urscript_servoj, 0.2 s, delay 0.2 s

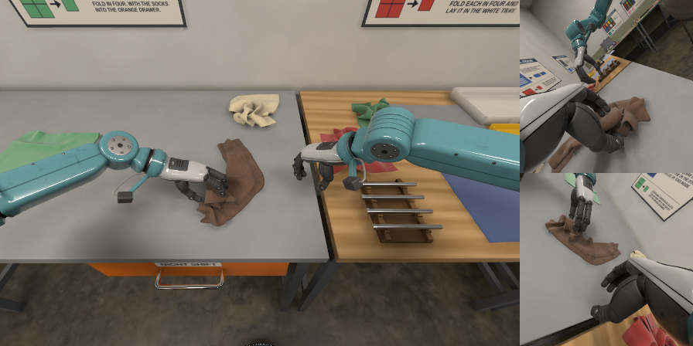R joints 85 47 -87 111 65 -52 24, 510 -124 892, 0 0 -100, 71 71 0, 40, tips 15 19 124, 21 74 125, 4 74 125. L joints 68 48 -75 90 120 -48 -68, 497 129 851, 3 -31 -95, -9 95 -31, 52, tips 15 -13 124, 21 -80 126, 4 -81 125. Torso joints 265. Base. Head 0 49. Camera 163 0 1317, 66 0 -75, 0 -100 0
servoj([1.4888, 0.8281, -1.5182, 1.9299, 1.1271, -0.9018, 0.4122]) # right
rq_move(149) # right
set_thumb([0.015, 0.019, 0.124]) # right
set_index([0.021, 0.074, 0.125]) # right
set_middle([0.004, 0.074, 0.125]) # right
servoj([1.1911, 0.8412, -1.3050, 1.5693, 2.0886, -0.8433, -1.1782]) # left
rq_move(116) # left
set_thumb([0.015, -0.013, 0.124]) # left
set_index([0.021, -0.080, 0.126]) # left
set_middle([0.004, -0.081, 0.125]) # left
set_torso([0.265])
set_base([0.000, 0.000, 0.0000])
set_head([0.0014, 0.8498])

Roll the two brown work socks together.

set_thumb([0.015, 0.020, 0.124]) # right
servoj([1.1893, 0.8422, -1.3052, 1.5703, 2.0865, -0.8411, -1.1785]) # left
rq_move(143) # left
set_thumb([0.015, -0.019, 0.124]) # left
set_index([0.021, -0.075, 0.126]) # left
set_middle([0.004, -0.076, 0.125]) # left
